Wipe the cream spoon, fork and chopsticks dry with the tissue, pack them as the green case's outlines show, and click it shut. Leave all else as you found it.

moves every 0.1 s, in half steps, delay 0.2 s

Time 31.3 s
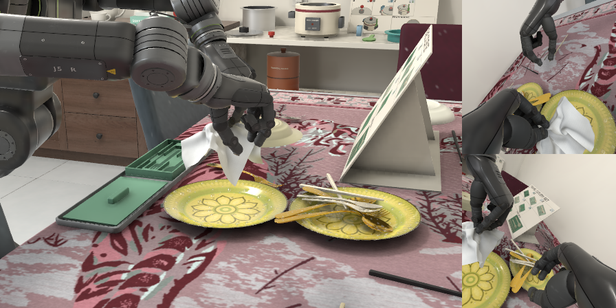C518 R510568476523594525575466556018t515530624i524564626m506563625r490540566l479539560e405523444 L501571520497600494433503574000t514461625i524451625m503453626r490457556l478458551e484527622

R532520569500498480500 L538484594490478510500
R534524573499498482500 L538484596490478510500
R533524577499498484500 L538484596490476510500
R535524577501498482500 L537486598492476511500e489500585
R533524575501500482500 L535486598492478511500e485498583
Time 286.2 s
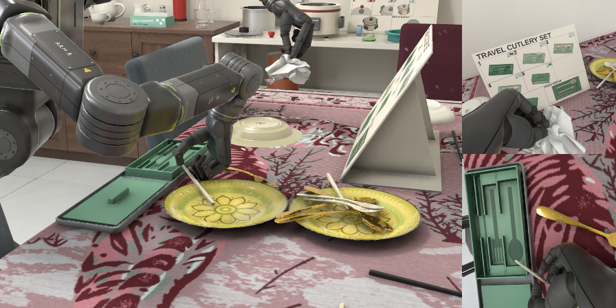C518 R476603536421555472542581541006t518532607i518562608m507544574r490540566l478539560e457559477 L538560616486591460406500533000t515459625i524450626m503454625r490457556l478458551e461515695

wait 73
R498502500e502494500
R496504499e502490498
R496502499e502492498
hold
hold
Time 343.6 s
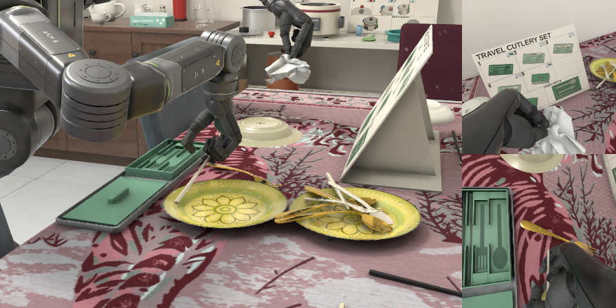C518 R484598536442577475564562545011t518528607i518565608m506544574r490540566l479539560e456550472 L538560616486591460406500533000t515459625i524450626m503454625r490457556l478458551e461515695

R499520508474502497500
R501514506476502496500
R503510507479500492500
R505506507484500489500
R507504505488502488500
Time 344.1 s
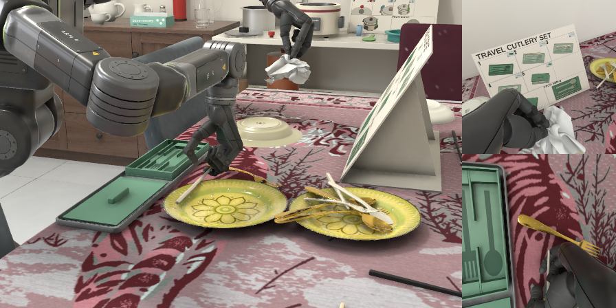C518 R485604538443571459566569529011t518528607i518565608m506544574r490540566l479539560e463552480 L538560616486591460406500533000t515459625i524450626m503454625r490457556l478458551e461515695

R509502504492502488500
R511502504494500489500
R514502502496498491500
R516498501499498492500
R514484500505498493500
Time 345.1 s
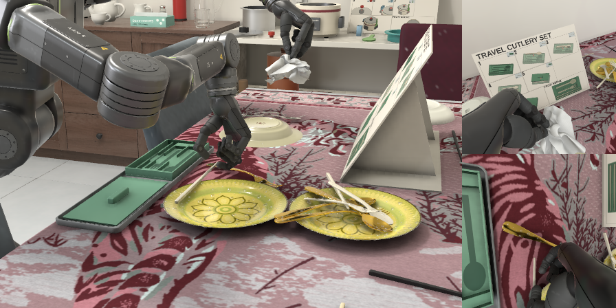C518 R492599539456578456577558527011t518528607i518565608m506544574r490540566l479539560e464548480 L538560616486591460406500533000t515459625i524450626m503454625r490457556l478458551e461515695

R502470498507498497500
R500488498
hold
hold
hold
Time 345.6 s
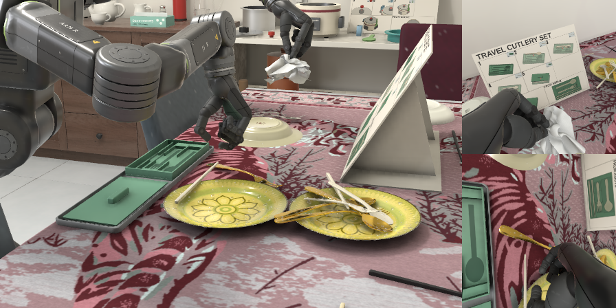C518 R493592539460582460578554532011t518528607i518565608m506544574r490540566l479539560e463546478 L538560616486591460406500533000t515459625i524450626m503454625r490457556l478458551e461515695

hold
hold
hold
hold
hold
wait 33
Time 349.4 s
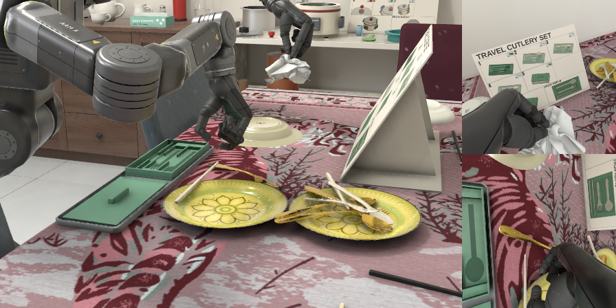C518 R493592539460582460578554532011t518528607i518565608m506544574r490540566l479539560e463546478 L538560616486591460406500533000t515459625i524450626m503454625r490457556l478458551e461515695

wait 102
Rt500498502i499502503m500500502
Rt500490512i498513514m500500516
Rt500475517i500527517m499517538
Rt499466514i505532512m499551547
Rt500470505i505525502m501556534
Rt498483499i506510499m501542512
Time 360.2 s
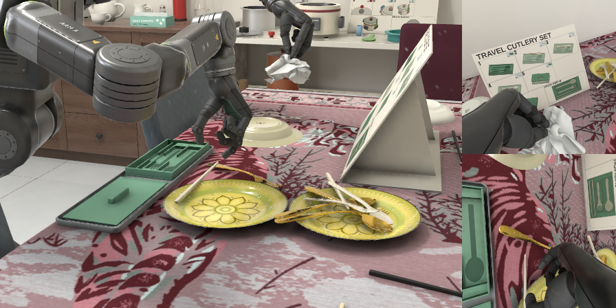C518 R493592539460582460578554532055t518506624i518592626m505559613r490540566l479539560e463546478 L538560616486591460406500533000t515459625i524450626m503454625r490457556l478458551e461515695

Rt498493499i504506499m501522501
hold
hold
hold
R498498500500502500500t500502501i500497501m500500499
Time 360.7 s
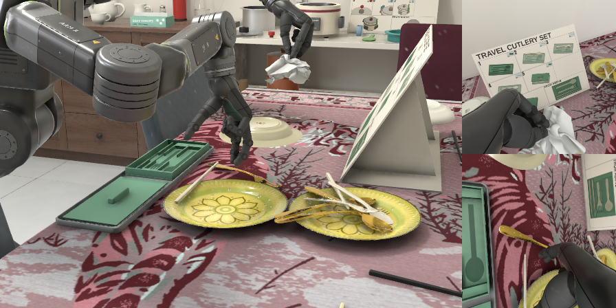C518 R493592539460582460578554532096t515488623i524606624m506606626r490540566l479539560e463546478 L538560616486591460406500533000t515459625i524450626m503454625r490457556l478458551e461515695

R502498498503514505500t500511501i500491501m500494499
R509498496506528509500t500516501i500486501m500488499
R511498494508534512500i500487500m500488500
R511498494506536511500t499511500i500489500m500487501
R511498494506536511500t499512500i500488500m500487500e502498500
R511498496506534511500t500514500i500488500m500488500
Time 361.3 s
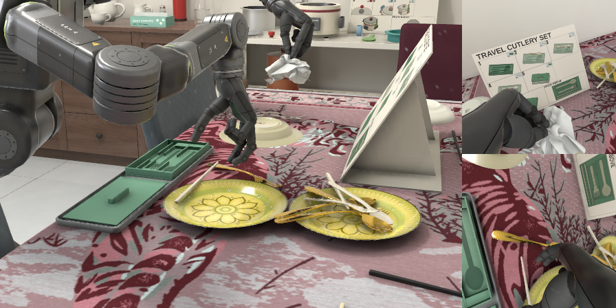C518 R494592538446580475579559516071t515505624i524589625m506593625r490540566l479539560e463547478 L538560616486591460406500533000t515459625i524450626m503454625r490457556l478458551e461515695

R511498494506534511500t500512500i500488500m501488500
R511500494508536512500t500510500i500488500m501488500e498494498
R511502494508536512500t500509500i500488500m500488500e499486494
R509502494506536511500t500509500i500494500m500488500e499490494
R505504493506534511500t500504500i500494500m500495500
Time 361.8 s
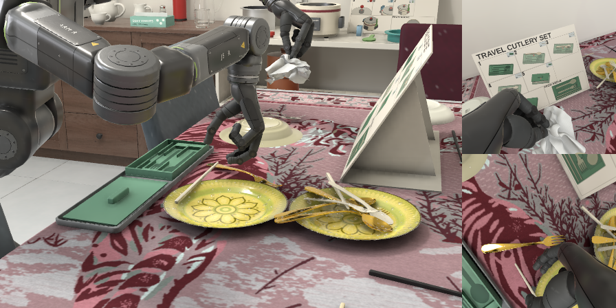C518 R497592538433574500574567495035t515522624i524570626m507573625r490540566l479539560e463546477 L538560616486591460406500533000t515459625i524450626m503454625r490457556l478458551e461515695

R505504495506534511500t500503500m500495500
R501506496504526509500t500500499i500498500m500499500
R498508498503518507500t501506499i499497499m500496499r500500499l500500499
R496510499t500501500i500499500m500499500r500500501
R494512501t500504499i500497499m500498499r500500499
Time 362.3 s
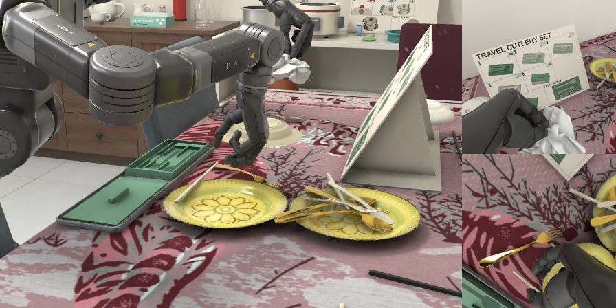C518 R498593538429568520565574480022t515528624i524564625m506565625r490540566l479539560e461547476 L538560616486591460406500533000t515459625i524450626m503454625r490457556l478458551e461515695

R491516503t500499500i500501500m500500501r500500501
R491516503
R494510501t500499501l500500501
hold
Rm500500499
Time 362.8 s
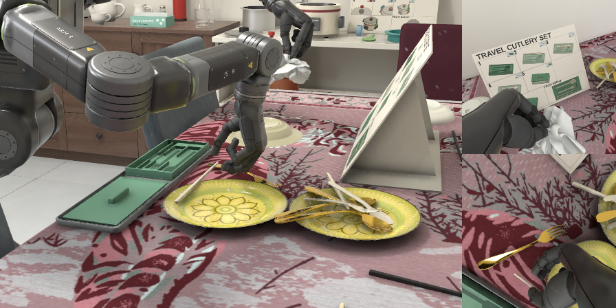C518 R497597538429567521564574480020t515529624i524564625m506564626r490540566l479539559e460549476 L538560616486591460406500533000t515459625i524450626m503454625r490457556l478458551e461515695

hold
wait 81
R489506502
R483514505
R479518504502502500500
R481516505
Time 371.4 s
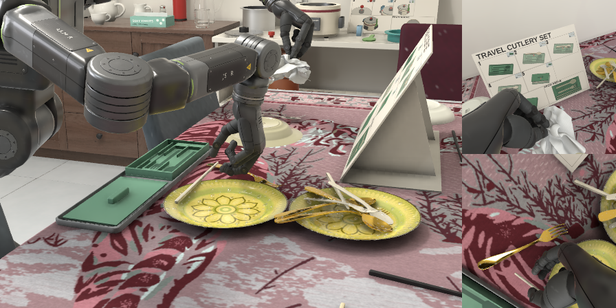C518 R496599539429567521564574480020t515529624i523564625m506564625r490540566l479539560e460550475 L538560616486591460406500533000t515459625i524450626m503454625r490457556l478458551e461515695

R483512503
R486510501
R487508502
R489506502
hold
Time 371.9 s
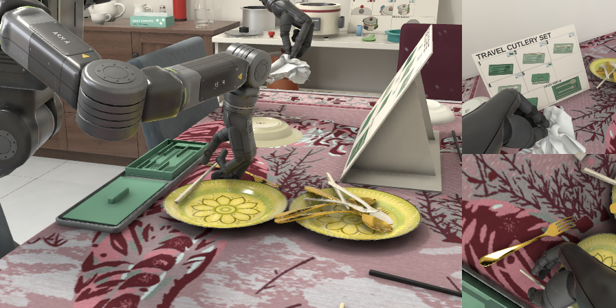C518 R492603540429567522564574480020t515529624i523564625m506564625r490540566l479539560e457552474 L538560616486591460406500533000t515459625i524450626m503454625r490457556l478458551e461515695

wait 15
Rt500501500
Rt500505500i500496500m500496500
hold
Rt500505500i500496500m500496500
Rt500505500i500496500m500496500
Rt500504500i500496500m500496500
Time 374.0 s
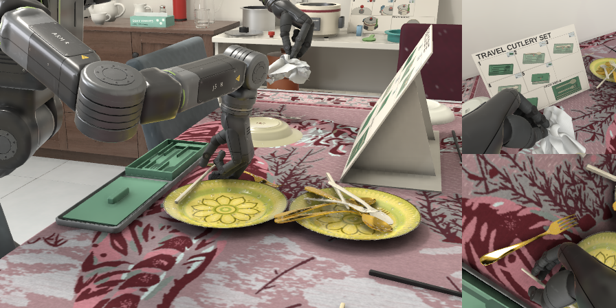C518 R491603540429567522564574480012t515534624i524561625m506561625r490540566l479539560e457552474 L538560616486591460406500533000t515459625i524450626m503454625r490457556l478458551e461515695

Rt500504500i500496500m500496500
Rt500505500i500496500m500495500
Rt500505500i500496500m500496500
Ri500495500m500495500
Ri500498500m500499500
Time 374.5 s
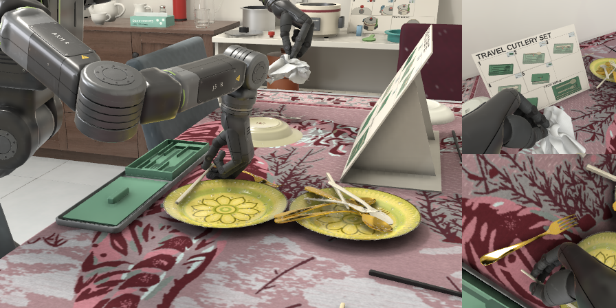C518 R491603540429567522564574480000t515540625i524555625m506555625r490540566l479539560e457552474 L538560616486591460406500533000t515459625i524450626m503454625r490457556l478458551e461515695

Rt500507498i499498499m500498499r500500499l500500499
Rt501513495i499495497m499495497r500500497l501500497
Rt501516494i498493497m499493497
R498498500500500498500r500500497
Rr500500497l501500497
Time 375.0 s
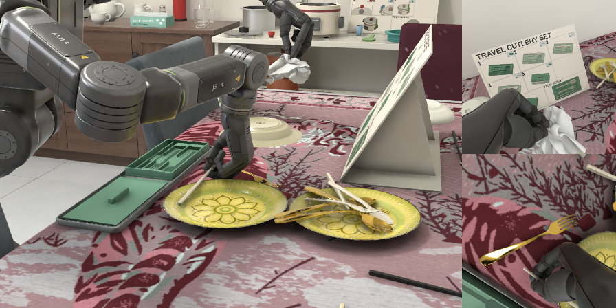C518 R491603540429567522564574480000t515545624i524553625m506552625r490540565l479539558e457552474 L538560616486591460406500533000t515459625i524450626m503454625r490457556l478458551e461515695

Rt501512495i499494498
Rr500500497
Rr500500497l500500498
Rl500500498
Rr500501497l500500498
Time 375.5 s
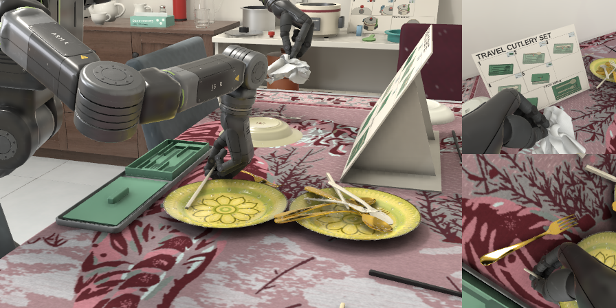C518 R491603540430567522564574480000t515545624i524552625m506551625r490540561l479539555e457552474 L538560616486591460406500533000t515459625i524450626m503454625r490457556l478458551e461515695

Rl500501498
hold
R498490500r500501499l500501499
R498484500l500501499
R498478500r499501499
R498474500r499501499l500501499
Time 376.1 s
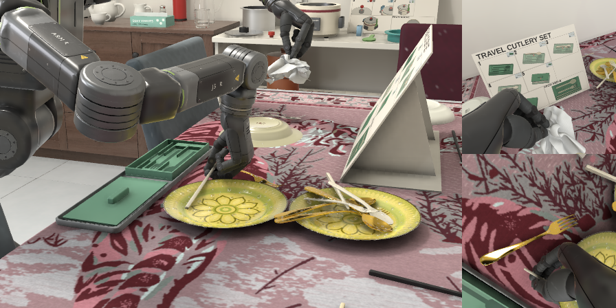C518 R491602540430567522565574480000t515545624i524552625m506551625r490541557l479540552e457552474 L538560616486591460406500533000t515459625i524450626m503454625r490457556l478458551e461515695

R500468500r499502499
R500464500l500501500
R498458500
R498460500
R498474500
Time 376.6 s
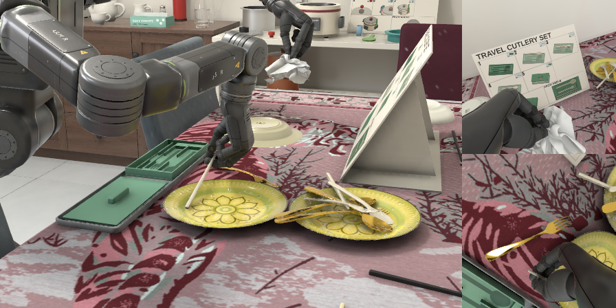C518 R491595540430568522565574480000t515545624i524552625m506551625r490543556l478542551e458549473 L538560616486591460406500533000t515459625i524450626m503454625r490457556l478458551e461515695

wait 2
Rt501507498i499497499m500497499r500501498l500500499
Rt500502499i499499499m500499499r500501500l501500500
Rr500499502l501499502
Rt500502499i500499500m500499500r500499504l501499503
Rm500499500r500499503l501499503
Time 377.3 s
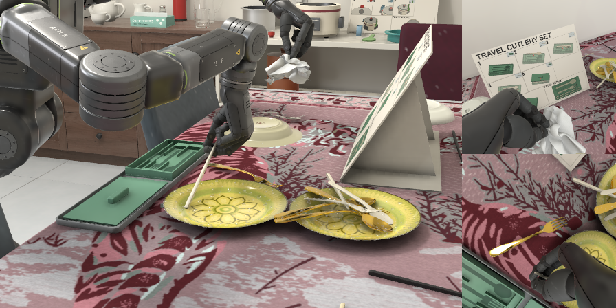C518 R491591540430567522564574480000t515544624i524553625m506552625r490543555l478542550e459548473 L538560616486591460406500533000t515459625i524450626m503454625r490457556l478458551e461515695

Rt500503499r500499502
Ri499498499l500499501
Rr500499501l500499501
Rr500500501
hold
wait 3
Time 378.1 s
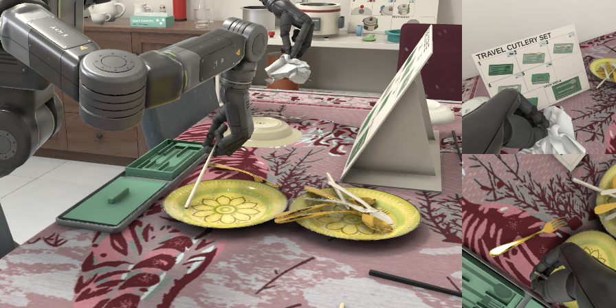C518 R491591540430567522564574480000t515544624i523553625m506552625r490541560l478540555e459548473 L538560616486591460406500533000t515459625i524450626m503454625r490457556l478458551e461515695

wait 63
R500508500
R500518502
R497524504
R498524502
R500524502
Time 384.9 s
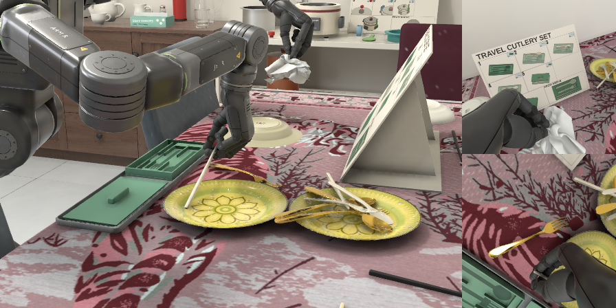C518 R491593540430567522564574480000t515544624i523553625m506552625r490541560l478540555e458549474 L538560616486591460406500533000t515459625i524450626m503454625r490457556l478458551e461515695

R500524502e502504502
R500524502
R500522500
R498514502
hold
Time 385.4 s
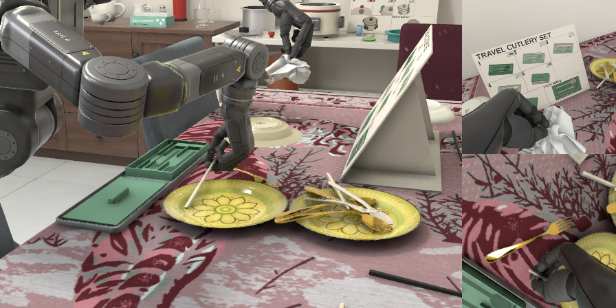C518 R492600541430567522564574480000t515544624i523553625m506552625r490541560l478540555e458551474 L538560616486591460406500533000t515459625i524450626m503454625r490457556l478458551e461515695

hold
hold
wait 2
R502498498m500499499
R505500497503500496500t500497500i500503500m500503500r500500502l501500502
R505500495505500495500t500489500i501509500m500510500r500498503l501499504
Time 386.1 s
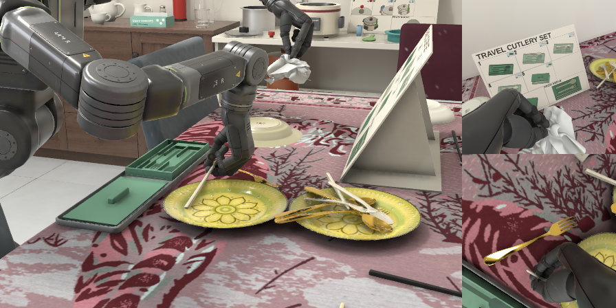C518 R491601541430567522564574480000t515544624i523553625m506552625r490541560l478540555e458552474 L538560616486591460406500533000t515459625i524450626m503454625r490457556l478458551e461515695

R503500494t500485500i501512500m500513500r500498504
R505500495503498496500i500509500r500499503
R507500495505498497500r500500502l500500502
R507498495505500495500
R507494495r500500501
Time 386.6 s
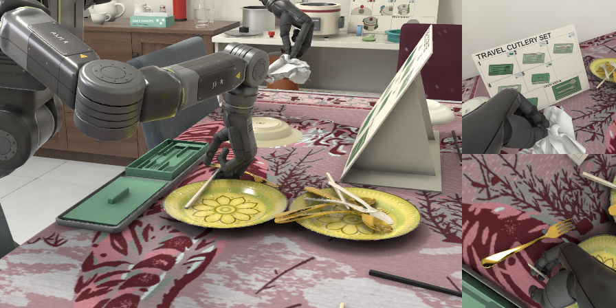C518 R493602540432569524567572483020t515530624i524564625m506565625r490540565l479539559e457552473 L538560616486591460406500533000t515459625i524450626m503454625r490457556l478458551e461515695

R507492495503500496500
R507492495
R509490496
R509484496498500498500
R509472497496500489500
